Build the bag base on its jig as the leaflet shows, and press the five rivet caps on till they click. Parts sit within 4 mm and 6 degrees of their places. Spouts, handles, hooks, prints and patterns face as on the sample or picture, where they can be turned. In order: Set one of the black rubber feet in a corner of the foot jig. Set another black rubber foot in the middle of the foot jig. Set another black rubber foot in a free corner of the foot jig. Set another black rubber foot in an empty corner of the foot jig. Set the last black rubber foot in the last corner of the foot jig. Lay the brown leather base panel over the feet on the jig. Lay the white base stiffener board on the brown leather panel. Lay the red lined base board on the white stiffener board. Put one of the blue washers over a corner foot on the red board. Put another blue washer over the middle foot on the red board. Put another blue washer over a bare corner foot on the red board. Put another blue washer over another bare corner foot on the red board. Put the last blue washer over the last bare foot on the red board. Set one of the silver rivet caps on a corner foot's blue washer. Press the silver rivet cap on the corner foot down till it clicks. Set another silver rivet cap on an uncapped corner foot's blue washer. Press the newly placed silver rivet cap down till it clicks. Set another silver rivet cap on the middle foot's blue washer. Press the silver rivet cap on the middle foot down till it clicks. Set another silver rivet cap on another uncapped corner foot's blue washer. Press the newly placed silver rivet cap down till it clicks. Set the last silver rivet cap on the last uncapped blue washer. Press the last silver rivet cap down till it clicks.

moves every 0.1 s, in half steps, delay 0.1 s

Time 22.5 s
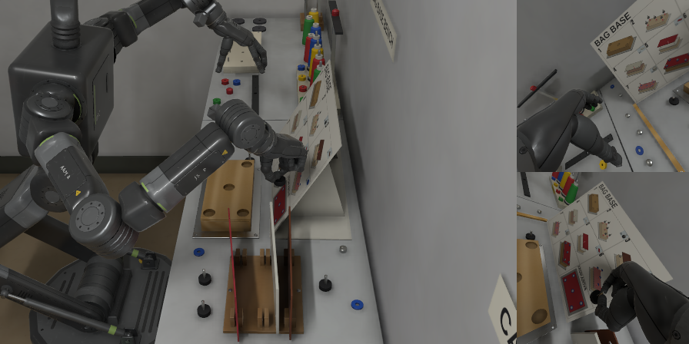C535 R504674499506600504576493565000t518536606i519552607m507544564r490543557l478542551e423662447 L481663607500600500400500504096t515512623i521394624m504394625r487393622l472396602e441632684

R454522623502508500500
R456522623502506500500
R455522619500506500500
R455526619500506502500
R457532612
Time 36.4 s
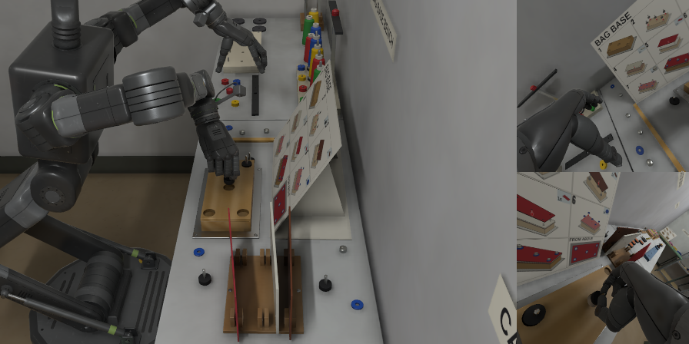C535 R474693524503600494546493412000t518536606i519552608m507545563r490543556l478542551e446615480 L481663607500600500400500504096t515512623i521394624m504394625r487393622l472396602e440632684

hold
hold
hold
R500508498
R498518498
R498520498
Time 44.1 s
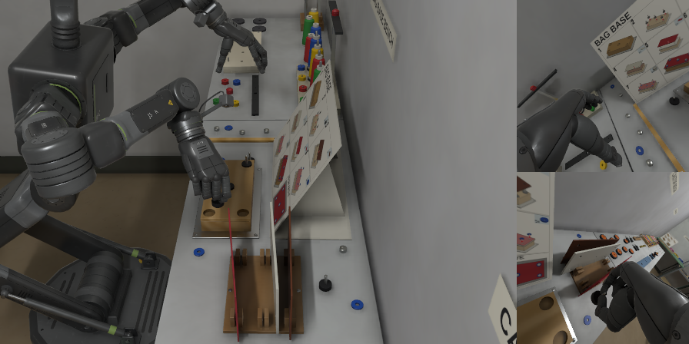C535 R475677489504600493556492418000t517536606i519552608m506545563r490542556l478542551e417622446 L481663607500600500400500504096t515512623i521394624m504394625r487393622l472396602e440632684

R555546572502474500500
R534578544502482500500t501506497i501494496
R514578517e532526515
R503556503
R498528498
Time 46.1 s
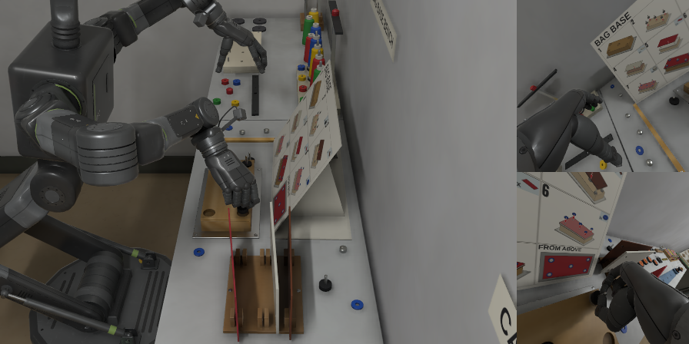C535 R483697499505600495567493426000t518536606i520552608m506545563r490543556l478542551e429627453 L481663607500600500400500504096t515512623i521394624m504394625r487393622l472396602e440632684

R498512500
hold
hold
hold
Rt501503499i500497499
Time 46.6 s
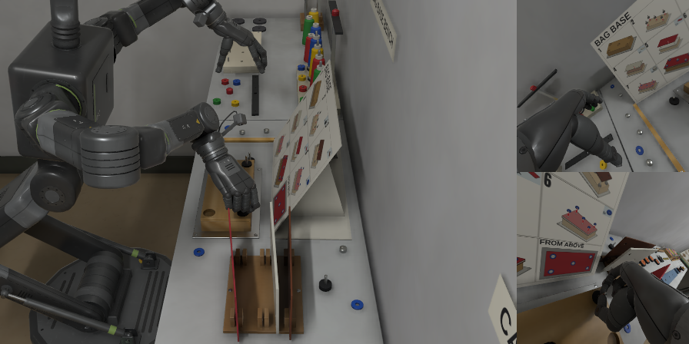C535 R483699499505600495567493426000t518536606i520552608m506545563r490543556l478542551e430628453 L481663607500600500400500504096t515512623i521394624m504394625r487393622l472396602e440632684

R500500500t500499500i500499500
R498498500i500501500
R498496500t500498500i500502500
R498484498t500498500i500503499
R500466498500498500500t500497500i500503500
R503438495500492500500t500494500i499510500m500499504r500500503l500498503e475472489
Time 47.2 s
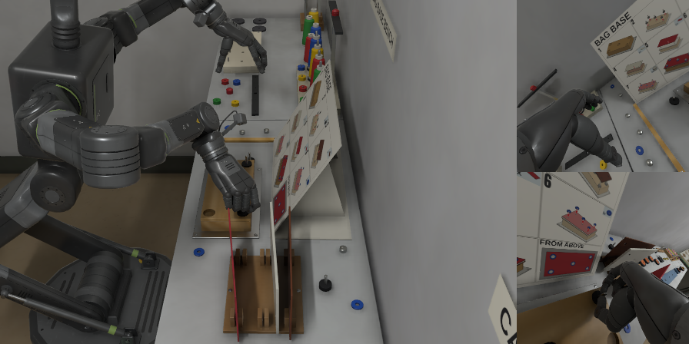C535 R483698499505600495567493426001t517534606i520555608m506545563r490543556l478542551e430628453 L481663607500600500400500504096t515512623i521394624m504394625r487393622l472396602e440632684

R511416485500482502500t500496500m500499506r500499504e459470480
R533408462501468506500t500499500i498506500m500500507r500498507l501498506e439480464
R556418436502454508500m500500506e434500459
R574442416502444510500m500500505r500500503
R578464411502440510500r500500502l500500502
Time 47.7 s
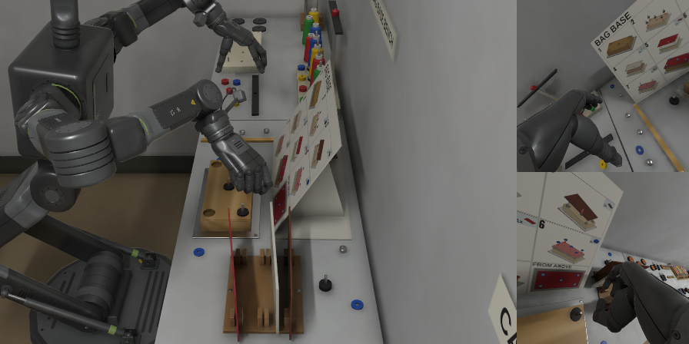C535 R489679492502600496581496441010t517530606i518564608m506544570r490541563l479539556e418624447 L481663607500600500400500504096t515512623i521394624m504394625r487393622l472396602e440632684

R578478411500438510500m500500502r500500502l500500502
R577482413500436510500
R577484413502436510500r500500502l500500501
R576486418502438508500
R571500423501444506500
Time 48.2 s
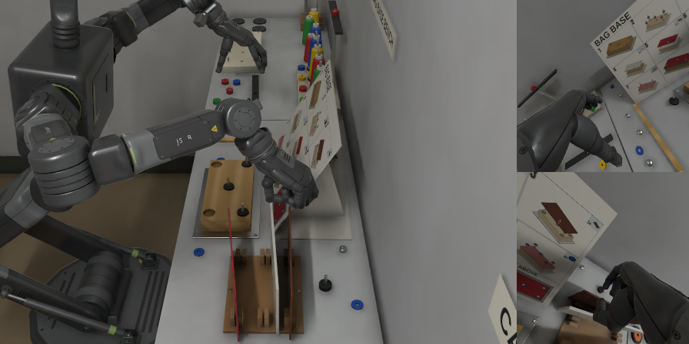C535 R509673470493600497599506491009t517530606i518564608m506544574r490541565l478539559e415628443 L481663607500600500400500504096t515512623i521394624m504394625r487393622l472396602e440632684

R561518435501452506500
R553538443501454506500
R538574459499454506500e567540542
R523602474499460504500e557548536
R510604488498472502500
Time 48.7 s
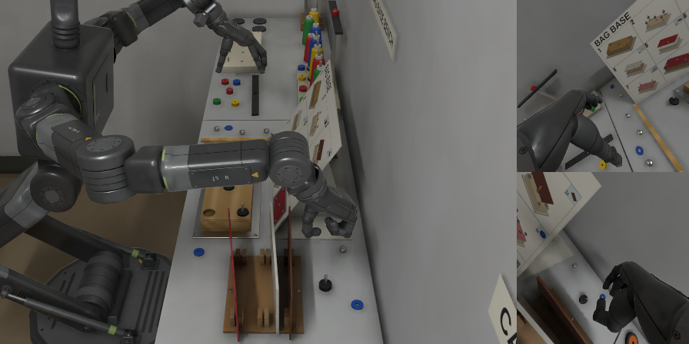C535 R524684453488599495592513538009t517530606i518564608m506544574r490541566l478539559e433637454 L481663607500600500400500504096t515512623i521394624m504394625r487393622l472396602e440632684

R501582496500486500500
R496552501
R497524503
R498508502
hold
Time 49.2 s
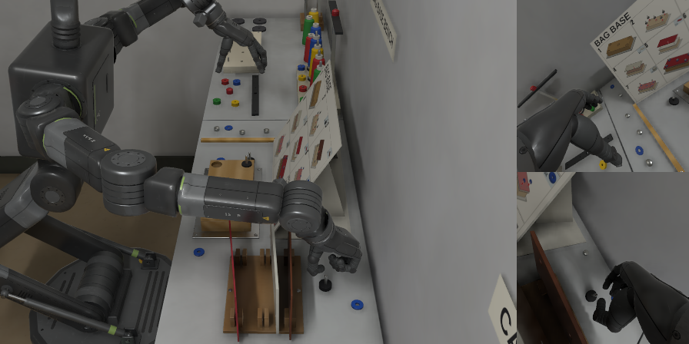C535 R525699451488599494588514546009t517530606i518564608m506544574r490541566l478539559e435643455 L481663607500600500400500504096t515512623i521394624m504394625r487393622l472396602e440632684

hold
hold
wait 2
R496496501
R497494503
hold
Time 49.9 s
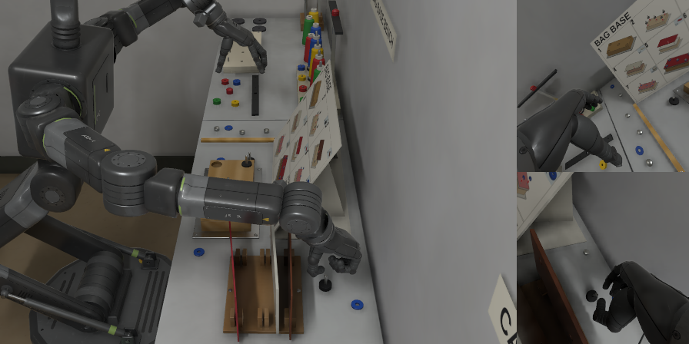C535 R525700452488599494588514546009t517530606i518564608m506544574r490541566l478539559e435643455 L481663607500600500400500504096t515512623i521394624m504394625r487393622l472396602e440632684

hold
hold
R498512502
R498528502
R496536501
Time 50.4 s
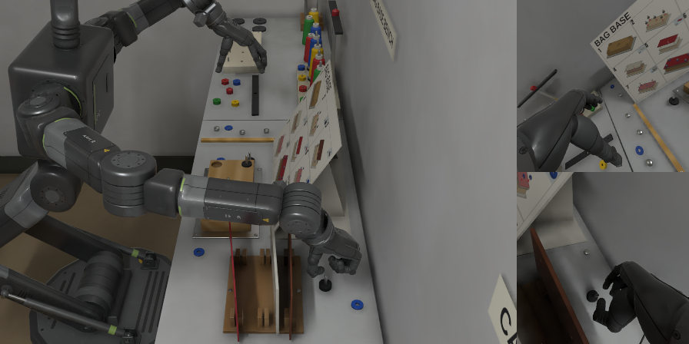C535 R525702452488599494588514546009t517530606i518564608m506544574r490541566l478539559e435645455 L481663607500600500400500504096t515512623i521394624m504394625r487393622l472396602e440632684

R496532501
R498518500
hold
hold
hold
Rt500505500i500495500
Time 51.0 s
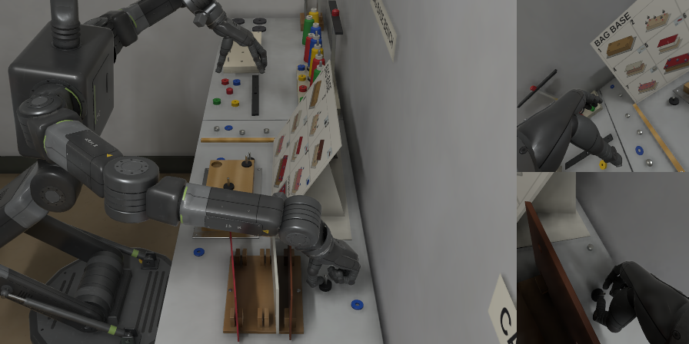C535 R525707452488599494588514546009t517530606i518564608m506544574r490541566l478539559e435647455 L481663607500600500400500504096t515512623i521394624m504394625r487393622l472396602e440632684

hold
Ri501495500
Ri501495500
Ri501495500
Rt500501500i500495500
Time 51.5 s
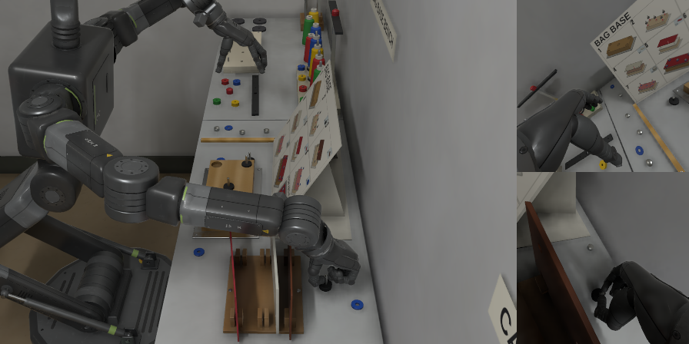C535 R525707452488599494588514546000t517535606i519557608m506544574r490541566l478539559e435647455 L481663607500600500400500504096t515512623i521394624m504394625r487393622l472396602e440632684

Rt500502500i500495499
Rt500501500i500498499
Rt500501499i500498498r500500499
Rt501503497i501496497m500500498r500500497l501500498
Rt501505497i501494497m500500497
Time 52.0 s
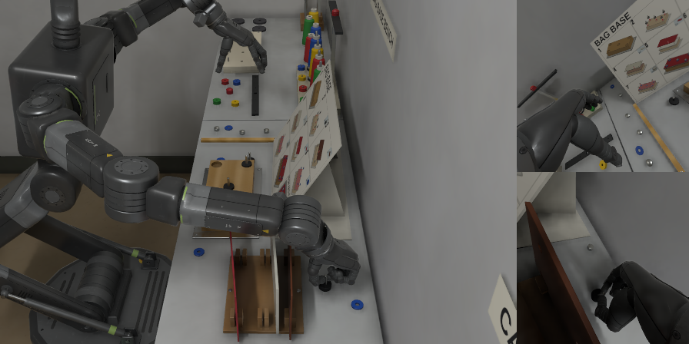C535 R525707452488599494588514546000t517536606i519554608m506544574r490541566l478539559e435647455 L481663607500600500400500504096t515512623i521394624m504394625r487393622l472396602e440632684

Rm500500497r500500497l501501497
R497492503t500505499m500500497r500500497
R497480503i501495498m500500497r500500497l500500498
R493458506m500500497r500500497l500500498
R487430513500498500500t501506498i501494497m500500497r500500497l500500498e483464489
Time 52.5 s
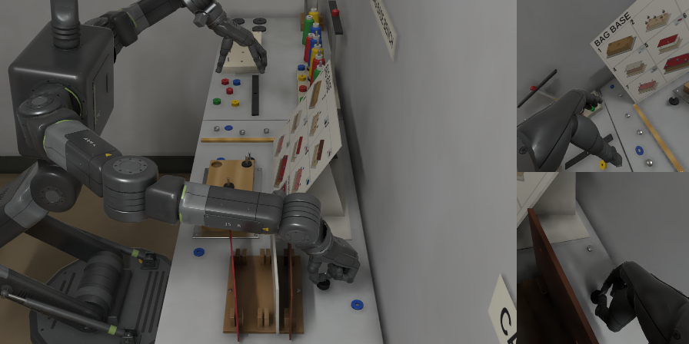C535 R525703452488599494588514546000t517537606i519553608m507544568r490541561l479540555e435646454 L481663607500600500400500504096t515512623i521394624m504394625r487393622l472396602e440632684

R478406519502496498500e475454481
R470388523503492495500m500500497r500501497l500501498e469450478
R469378525503488495500t501504498i501495497m500500497l500501498
R467374526505486495500t501503499i501496498m500501498
R460380533505484495500t501504498i501495497r499501499
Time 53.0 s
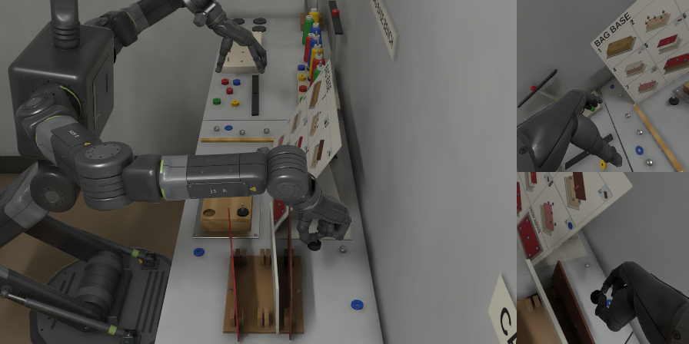C535 R518676457492600495584509553000t518537606i519553608m507544564r490541557l478541552e427634449 L481663607500600500400500504096t515512623i521394624m504394625r487393622l472396602e440632684

R446392543505484495500m500501499
R431426556507482494500t500505498i501494497r500501499l500501499e443482472
R413474569507482492500t500506497i501493496r500501499
R404522575507482494500
R404548575507482494500
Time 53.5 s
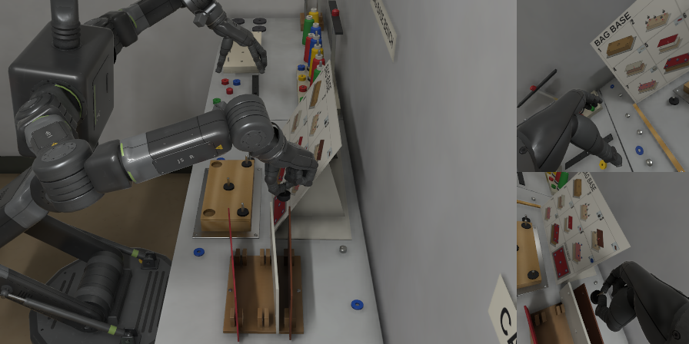C535 R503662470498600498577502564000t517537606i519553608m507545563r490543556l478542551e415631443 L481663607500600500400500504096t515512623i521394624m504394625r487393622l472396602e440632684

R408560574507482494500
R408562574507484494500
R408564576507486494500
R406564576507486494500
R411564571505490497500
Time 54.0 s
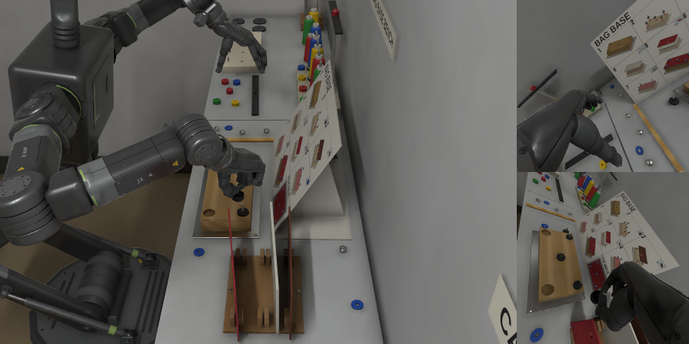C535 R480677489503600503567495574000t517537606i519553608m507545563r490543556l478542551e397641435 L481663607500600500400500504096t515512623i521394624m504394625r487393622l472396602e440632684

R420564563504494499500
R439558550502496500500t501505498i501495497
R464546531t501503499i501496498
R484532512t501502499i501497498m500499501r500500501l501499501
R495514503m500499502r500499502l501499502
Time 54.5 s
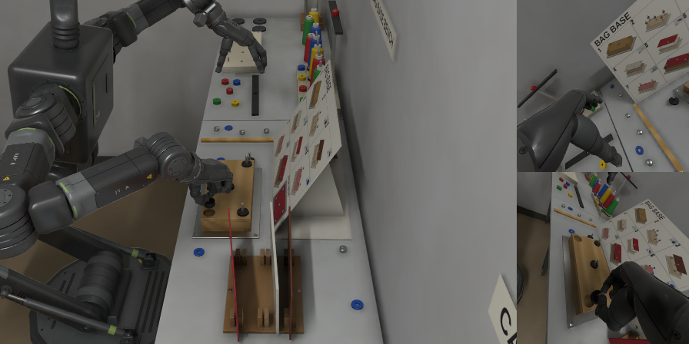C535 R465692501505600505563493577000t517537606i519553608m507545563r490543556l478542551e387646433 L481663607500600500400500504096t515512623i521394624m504394625r487393622l472396602e440632684

Rm500499503r500499503
Rl500499502
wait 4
R500500500
hold
hold
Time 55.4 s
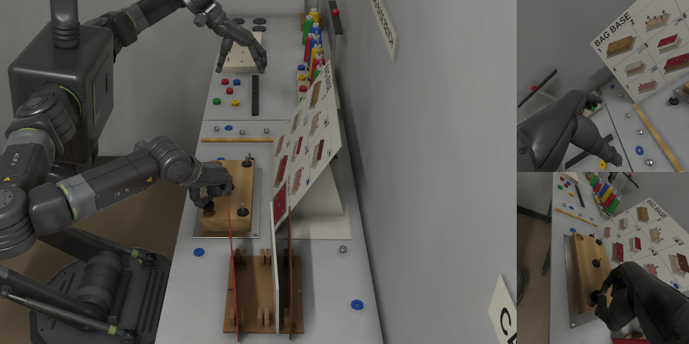C535 R465693501505600506563493577000t518536606i519553608m507544566r490542559l478540554e386647433 L481663607500600500400500504096t515512623i521394624m504394625r487393622l472396602e440632684

R498498502
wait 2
R498506500
R498516500
R498518500
R498516500
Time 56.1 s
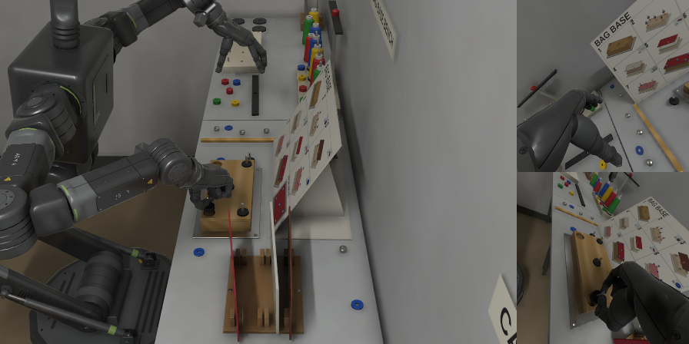C535 R465696501504600506563493577000t518536606i519553608m507544566r490542559l478540554e387647433 L481663607500600500400500504096t515512623i521394624m504394625r487393622l472396602e440632684

R498512502
R498512502
R498506502
hold
hold
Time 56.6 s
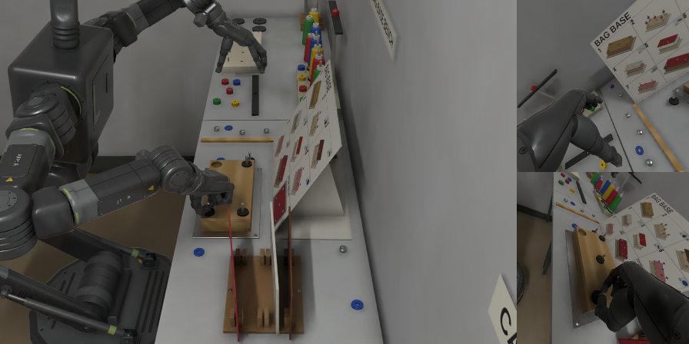C535 R465699501504600506563493577000t518536606i519553608m507544566r490542559l478540554e387647433 L481663607500600500400500504096t515512623i521394624m504394625r487393622l472396602e440632684

Rt500504499 Lm500501500
Li498500500m500515500r500508501l500501501
Rt501504499r500500499l501501499 Li496500500m500547485r500538496l502520507
Ri500496498m500500499 Li495500500m501555465r502563471l505552498
Lm502540453r502553451l507562471
Li498500500m502517465r502525452l505540452
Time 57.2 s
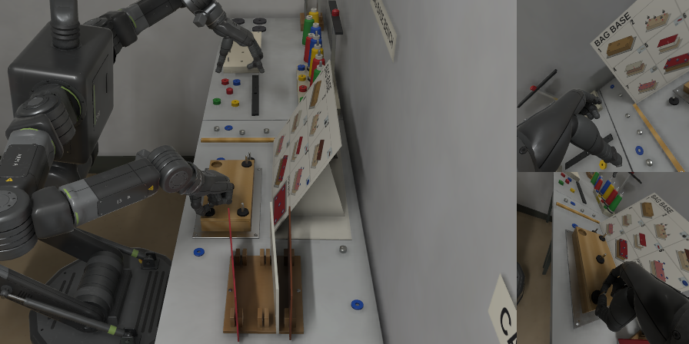C535 R465699501504600506563493577000t517537606i519553608m507544566r490542558l479541553e387647433 L481663607500600500400500504080t515512623i517394624m504440610r487435615l474421609e440632684

Lr501504473l502513463
Ll500499483
hold
R498500500t500502499i500498499 Lt500495501i500505501r500500499l500499498
Rt500501500i500499500 Lt500489502i500511502
